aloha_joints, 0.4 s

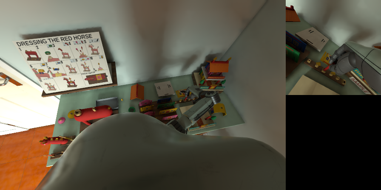R joints 72 28 68 37 -78 -67, 391 -538 93, 7 -1 -100, 99 -14 7, 1, tips 20 46 148, 30 65 149, 8 67 149, -13 49 77. Torso joints 675. Base. Head -19 60. Camera 93 -22 909, 47 -16 -87, -33 -95 0
[1.263, 0.482, 1.185, 0.648, -1.364, -1.161, 0.01, 0.020, 0.046, 0.148, 0.030, 0.065, 0.149, 0.008, 0.067, 0.149, -0.013, 0.049, 0.077, 0.675, 0.000, 0.000, 0.000, -0.333, 1.054]

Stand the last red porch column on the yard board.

[1.355, 0.413, 1.399, 0.662, -1.534, -1.146, 0.00, 0.021, 0.055, 0.145, 0.029, 0.061, 0.148, 0.008, 0.062, 0.147, -0.013, 0.049, 0.072, 0.675, 0.000, 0.000, 0.000, -0.333, 1.054]
